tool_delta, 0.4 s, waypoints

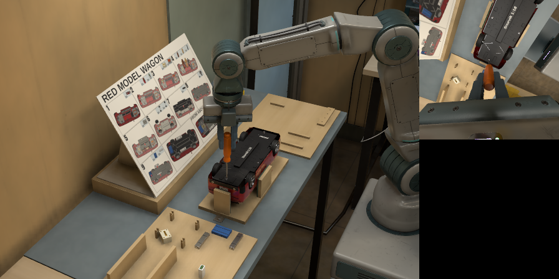R 30 766 1097, -1 100 1, 100 1 5, 17. Camera 983, -1 57 82, 100 2 0

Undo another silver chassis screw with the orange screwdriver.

R501501504501500386483
